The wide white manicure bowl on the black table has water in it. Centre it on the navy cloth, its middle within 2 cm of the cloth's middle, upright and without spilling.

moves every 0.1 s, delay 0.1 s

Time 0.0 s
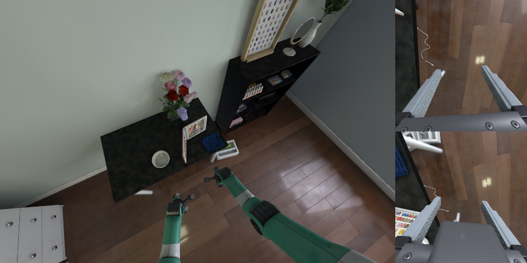C565 R528729273493600505516506401080e556627231 L475729239501600510562507422080e477628187

hold
B500500504
B501502516
B502503533
B503505549
B504506561
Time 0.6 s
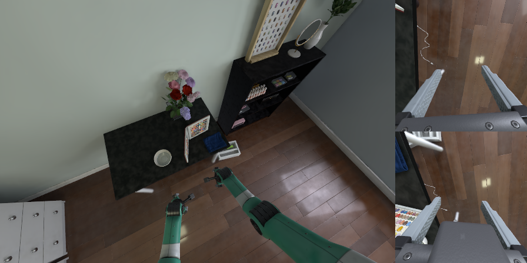C564 R525727276493600504518506402080e553625234 L473727241501600510564507423080e475626189

B505507569
B505508574
B505508574
B504508571
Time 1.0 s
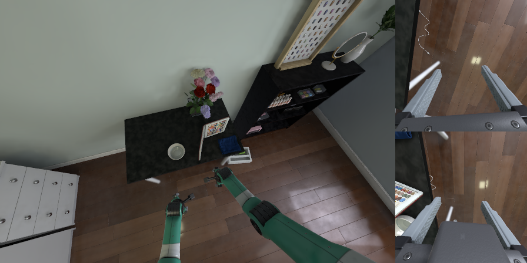C565 R524731276493600505517506402080e552629234 L472730241501599510563507423080e474629189

B504506562
B503505551
B502503536
B501502519
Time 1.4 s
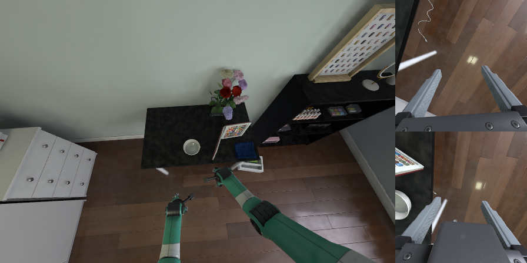C565 R529728272494600504518506402080e557626230 L477728237501599510564507423080e479627185

hold
hold
hold
hold
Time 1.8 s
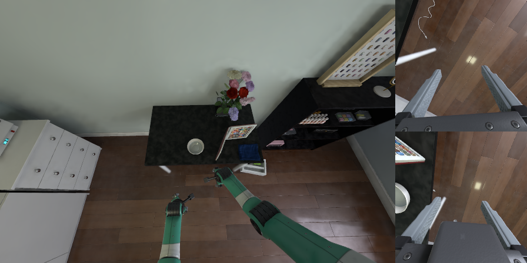C565 R526730272494600505516506401080e554628230 L474730238502599510562507422080e475629186

R499500501500499500460
R498498504502495500460
R494495509504490501460
R489489517508480502470
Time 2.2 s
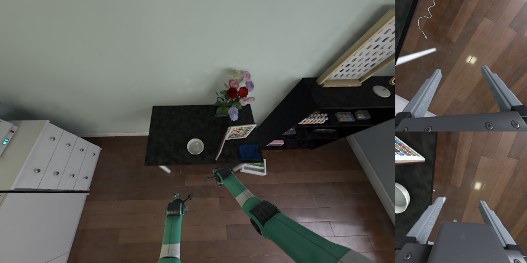C565 R526730272493600505517506402064e553628230 L474730238501600510562507422080e475629186

R484483524512470502500
R479477530516462502500
R477473533518457500500
R476470534520456499500
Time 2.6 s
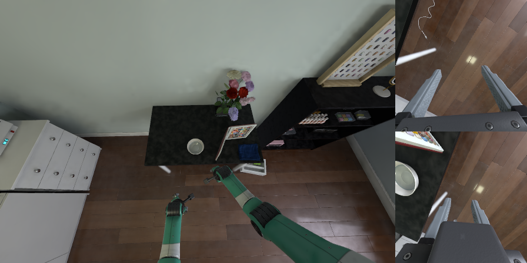C565 R522725279489598513542517411040e554629229 L474730238501600510562507422080e475629186

R476467534522455497500
R477465533523455496500
R477463531524456495500
R478461530525457493500
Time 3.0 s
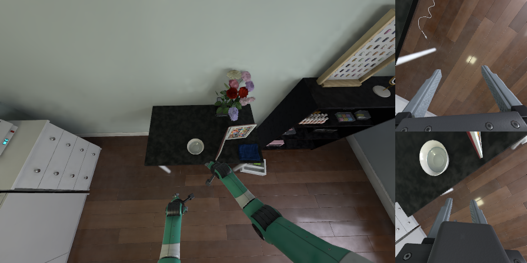C565 R514716289481594528579532447034e555629226 L474730238502600510562507422080e475629186

R478459528526458491500
R479457526527458489500
R480455525528459488500
R481453523529460487500
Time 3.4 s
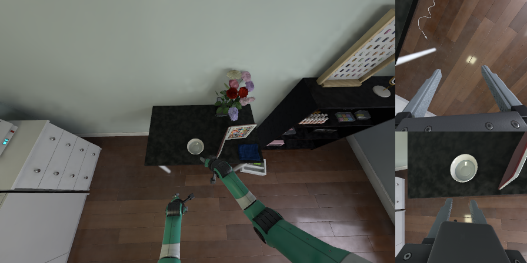C565 R507703299472586542595532498034e556630224 L474730238502600510562507422080e475629186

R482451521530462486500
R482449519531463484500
R483448517531465483500
R485449514531467482500
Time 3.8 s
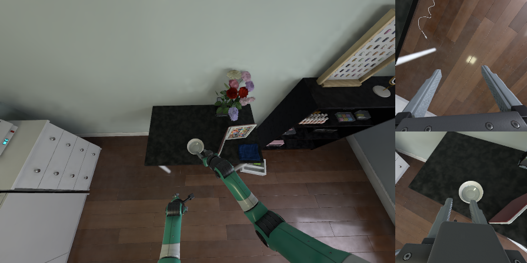C565 R502688305463576554589510545034e557630222 L474730238502600510562507422080e475629186

R487452512529471483500
R490461509525477486500
R493471506518484490500
R496483503511491494500
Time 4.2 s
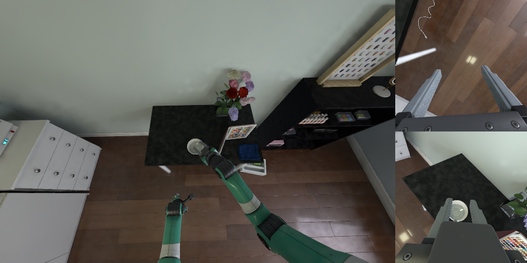C565 R497672310457564563568477570034e558631220 L474730238502600510562507422080e475629186

hold
hold
hold
hold
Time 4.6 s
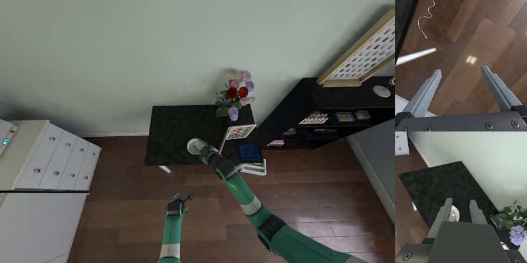C565 R496668310455560566560466572034e559631220 L474730238501600510562507422080e475629186

R501501500 L500501500
R501504500e500504500 L500504500e500504500
R500508500e500508500 L500508500e500508500
R500513500e500513500 L500513500e500514499
R500518500e500518500 L500517500e500518499
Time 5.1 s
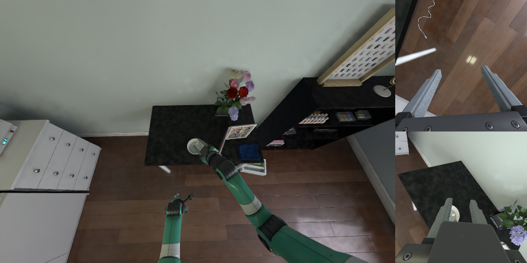C565 R496668310455560566560466572034e559631220 L474731238501600510562507422080e475629187

R500523500e500523500 L500522500e500523500
R500528500e500526500 L500527500e500526502
R500532500e500528500 L500532500e500526505
R500533500e500528500 L500534500e500526507
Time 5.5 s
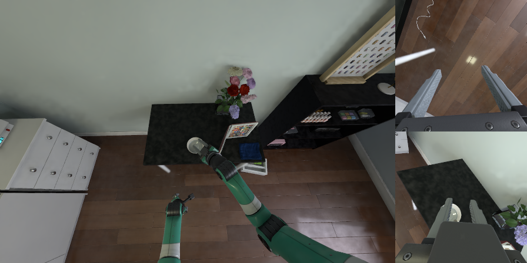C565 R496671314455560566560466572034e559632224 L474733242501600510562507422080e475630190

R500531500e500528500 L500532500e500527504
R500530500e500528500 L500530500e500527503
R500529500e500528500 L500529500e500528501
R500529500e500528500 L500529500e500528501
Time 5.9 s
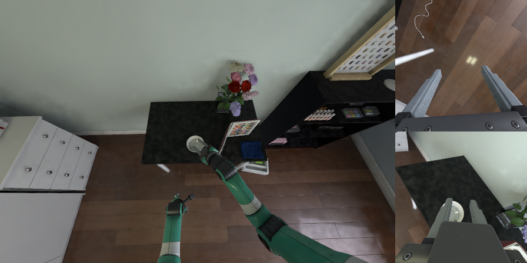C564 R497667317454560565559466573034e562627227 L476729244501600510563507423080e478624194

R500528500e500528500 L500527500e500529499
R500528500e500528500 L500528500e500528500
R500527500e500528500 L500527500e500528499
R500527500e500528500 L500527500e500528499
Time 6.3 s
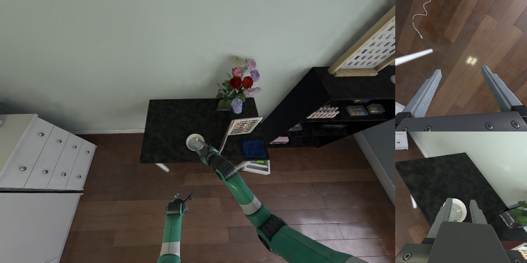C565 R497671314455560566560466572034e560631223 L475733242501600510562507422080e476629192

R500528500e500528500 L500528500e500528500
R500528500e500528500 L500528500e500528500
R500527500e500528500 L500528500e500528500
R500527500e500528500 L500527500e500528499
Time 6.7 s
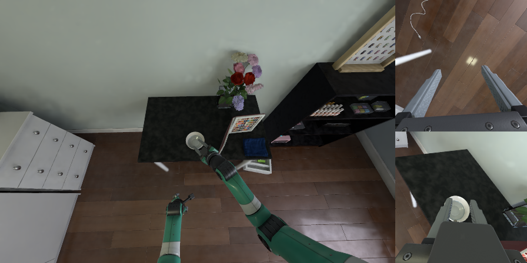C565 R503671311455560566561466572034e565631220 L480733239502600510561507421080e481629189

R500528500e500528500 L500528500e500528500
R500528500e500528500 L500528500e500528500
R500528500e500528500 L500528500e500528500
R500528500e500528500 L500528500e500528501
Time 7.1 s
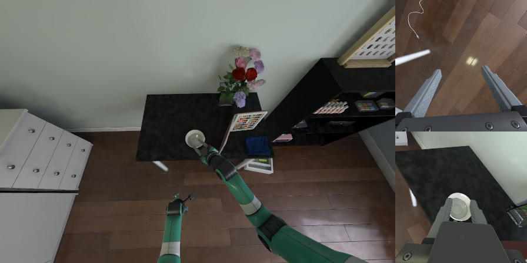C565 R501670317455560566560466572034e564629226 L479731245501600510562507422080e480627195

R500528500e500528500 L500528500e500528500
R500529500e500528500 L500529500e500528500
R500527500e500529500 L500527500e500529498
R500527500e500529500 L500527500e500529498
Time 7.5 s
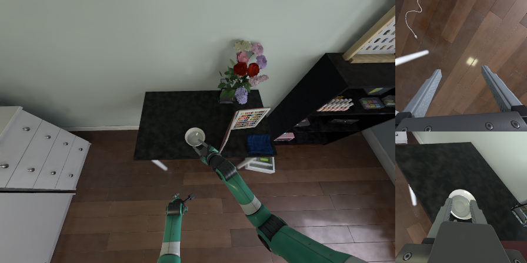C564 R492667314455560566560466572034e554627224 L469729242501600510562507422080e470624192

R500528500e500529500 L500529500e500529500
R500529500e500529500 L500529500e500529500
R500529500e500529500 L500529501e500529501
R500528500e500529500 L500528500e500529499
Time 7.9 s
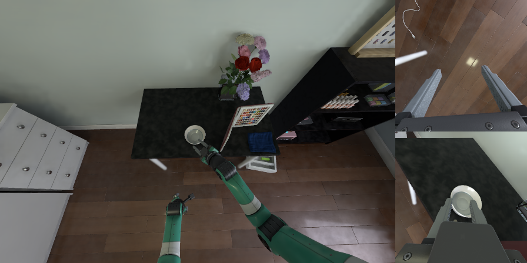C563 R498669318454560565560466573034e561629228 L476731246501600510563507422080e478626196

R500529500e500529500 L500529500e500529500
R500529500e500529500 L500529500e500529500
R500529500e500529500 L500529500e500529500
R500527500e500529500 L500527500e500529498
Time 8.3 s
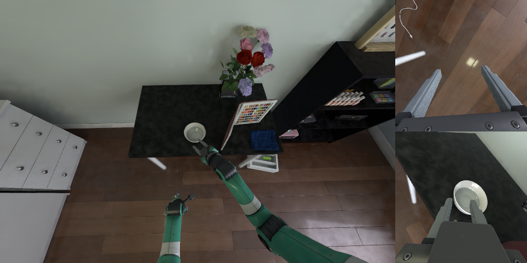C565 R498672311455560566561466572034e561632220 L475734239502600510562507422080e476629189

R500524500e500528500 L500524500e500530494
R500520500e500526500 L500520500e500528492
R500515500e500520500 L500515500e500521494
R500509500 L500509500e500513497
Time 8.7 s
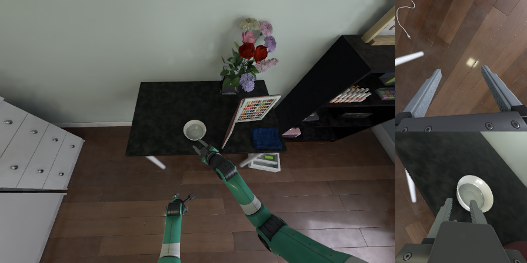C565 R498668312454560565560466573034e562629222 L476730240501600510563507422080e478627188

hold
hold
hold
R496505504500499499500
R491511510499499499500
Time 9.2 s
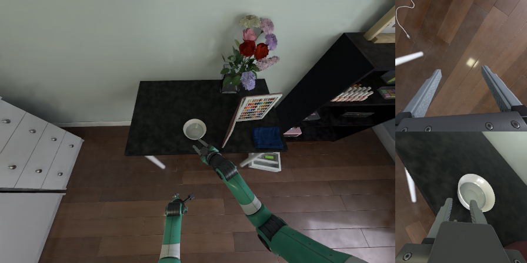C564 R502664316455560566561466572034e564627225 L479726244502600510562507422080e480625192

R482520520498499498500
R475527528498499498500
R472531532497499498500
R473531532498499498500
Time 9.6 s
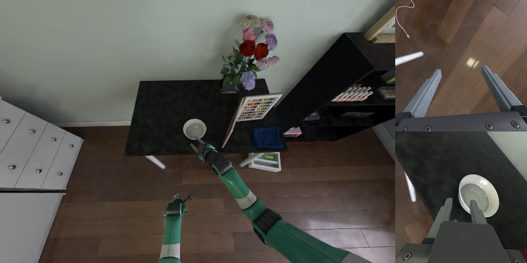C564 R497669321455562565559466573034e560626231 L479726244501600510562507422080e480625192

R477527528498499498500
R482523523
R487517517
R492511511
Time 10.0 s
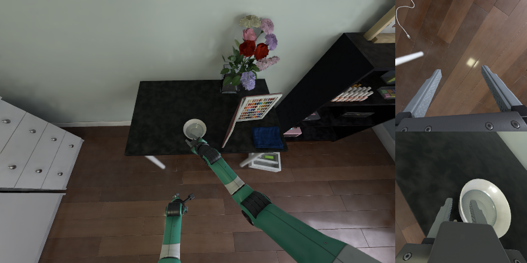C564 R489679331456564563558467574034e550620244 L479726244501599510562507422080e480625192

R496506506
R498503502
hold
hold
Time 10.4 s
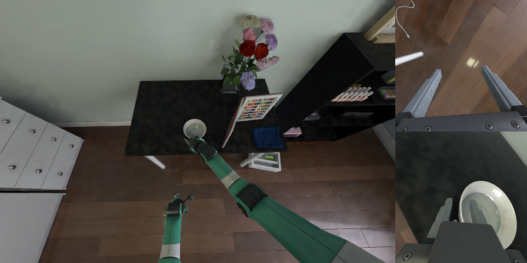C564 R487681333456564563558467575034e547617249 L479727244501600510562507422080e480625192

hold
R500500500500500500465
hold
hold
hold
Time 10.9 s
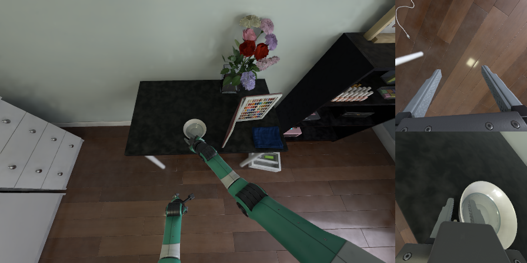C564 R487681333456564563558467575022e547617249 L479727244502600510562507422080e480625192

hold
hold
hold
R501496500
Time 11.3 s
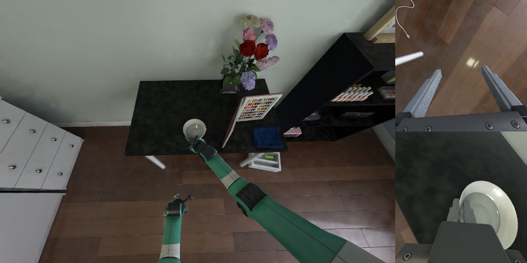C564 R487681333456564562558467575007e547617249 L479727244501600510562507422080e480625192

R501492500
R500483501
R500477501
R499476501
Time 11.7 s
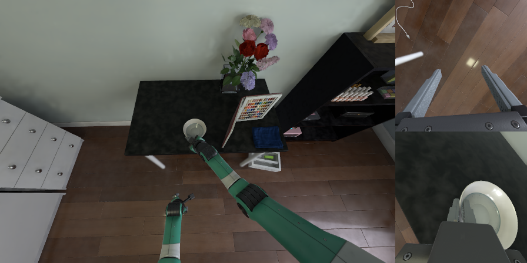C564 R487680333456565562558468575007e547618248 L479726244502600510562507422080e480625192

R500480500
R500487500
hold
R500497501
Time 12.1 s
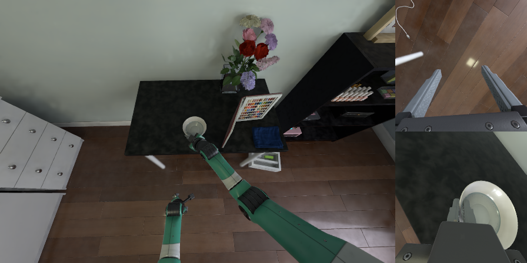C564 R487673333456565562558468575007e549619246 L479727244502600510562507422080e480625192

hold
hold
hold
hold
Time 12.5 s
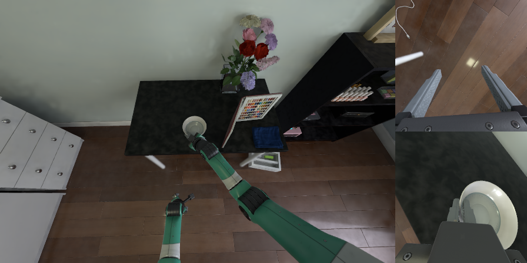C564 R487673333456565562558468575007e549619246 L479727244502600510562507422080e480625192

R500499501
hold
hold
R501499499
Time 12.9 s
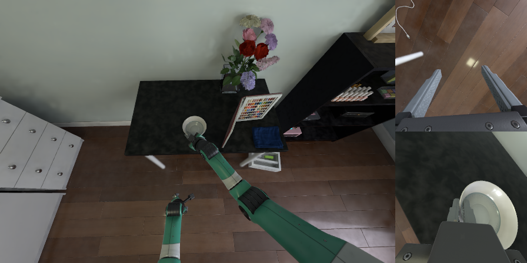C564 R487673333456565562558468575007e549619246 L479727244502600510562507422080e480625192

R502499495
R505499488500499500500
R508499479
R512499468500498500500
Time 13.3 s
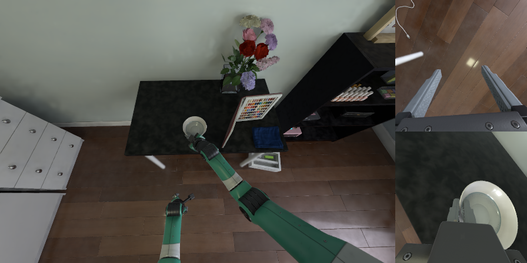C564 R488673332456565562558468575007e550620245 L479727244502600510562507422080e480625192

R516499458500497500500
R520499448500496500500
R523499441500495500500
R526500436500495500500
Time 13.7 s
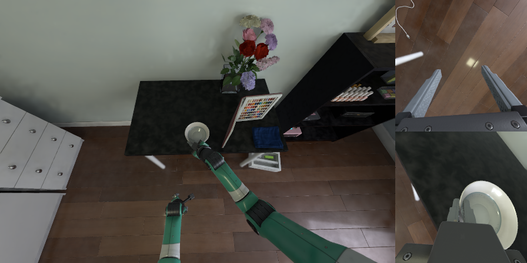C564 R492672320454565560556468577007e557625234 L479727244502600510562507422080e480625192

R527500434500495500500
R529500433500495500500
R531499434500494500500
R534500436
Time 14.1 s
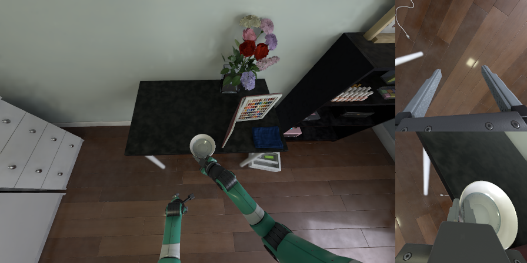C564 R500672300451565558552469579007e569628217 L479727244502600510562507422080e480625192

R538500440501496500500
R544500447501499500500
R550499456501502500500
R555499469500507500500
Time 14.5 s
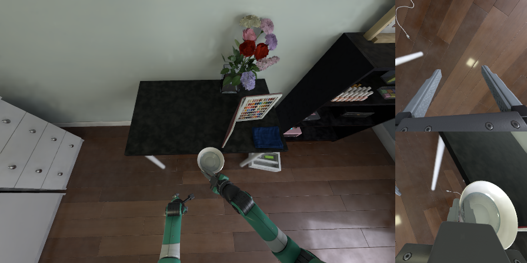C564 R512672280448565556548469582007e584625201 L479727244502600510562507422080e480625192

R557500483500513500500
R559500500500519500500
R559500514501523500500
R559500529501526499500
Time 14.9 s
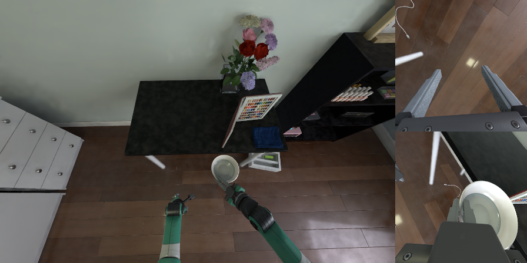C564 R529672273454565561557469576007e590619186 L479727244502600510562507422080e480625192

R558500539501528499500
R557499547501528499500
R556499552501528499500
R556499555501526499500
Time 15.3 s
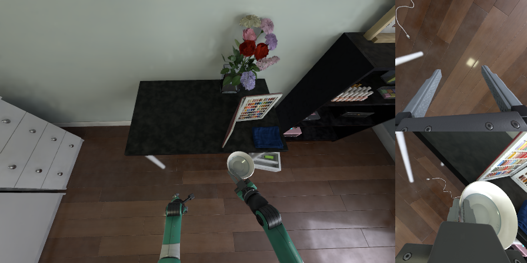C564 R547672283473565571576469557007e580619182 L479727244502600510562507422080e480625192

R556499557501524499500
R555499558501521499500
R555499558500519499500
R554500558500517499500
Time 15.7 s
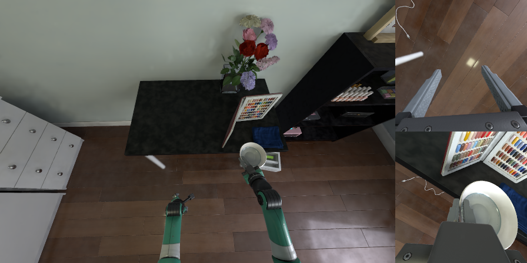C564 R564673300493565576589469535007e571624192 L479727244501599510562507422080e480625192

R554501557500516499500
R553504556501514499500
R551505554501513499500
R547507549501511499500
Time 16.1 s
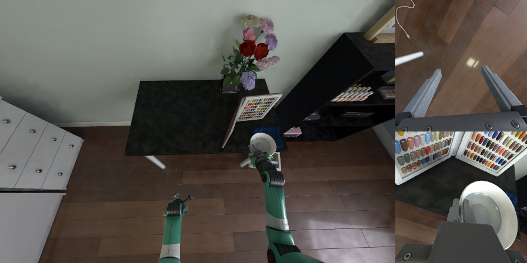C564 R580673317506565576593470519007e569628210 L479727244502599510562507422080e480625192

R542508544500509499500
R535509535500507499500
R527510528500505499500
R519510519500504499500
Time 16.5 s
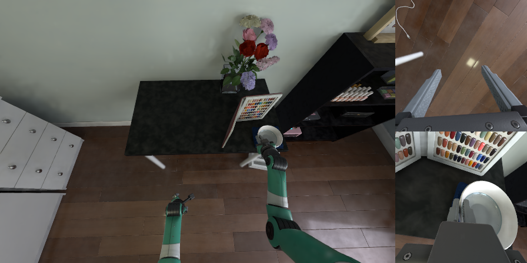C564 R594676331513565575595470509007e572628226 L479727244502599510562507422080e480625192

R512509513
R507506507
R504504503
hold
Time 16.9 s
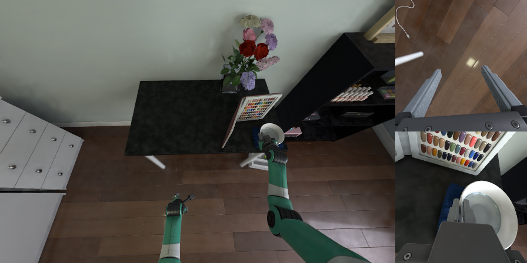C564 R599679337516565575595469506007e574626233 L479727244502600510562507422080e480625192

hold
R500502500
hold
hold
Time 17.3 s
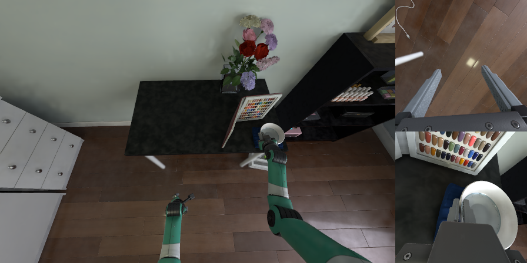C564 R599680337517565575595469506007e574626233 L479727244501600510562507422080e480625192

hold
R500502500499500501528
hold
hold
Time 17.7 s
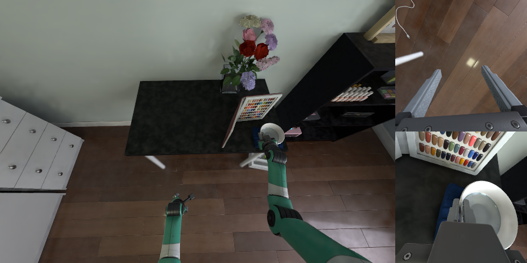C564 R599680337517565575595468506007e574626233 L479727244501600510562507422080e480625192

hold
hold
hold
R499498498
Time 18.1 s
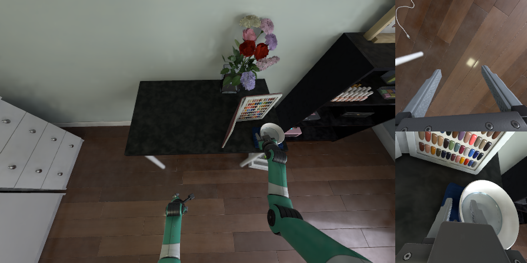C564 R599680337516565574595469506035e574626233 L479727244502600510562507422080e480625192

R499495495
R497489489
R496482482502500499500
R494473474503500499500
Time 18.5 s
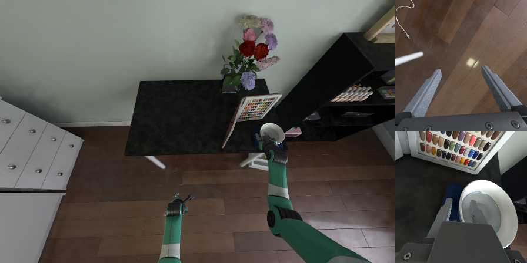C564 R599679335516565574595469506035e574627232 L479727244502600510562507422080e480625192

R493465467504500499500
R492461465505500499500
R493462468505500499500
R494468474504500499500
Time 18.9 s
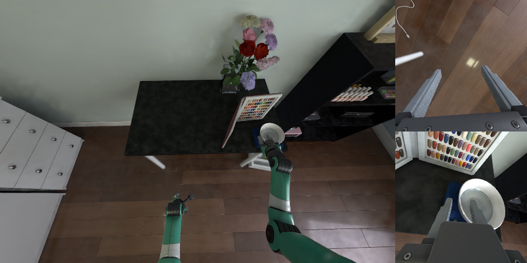C564 R597669326517562576595468505035e571628220 L479727244501600510562507422080e480625192

R496476481503500499500
R498485488
R499492494
hold
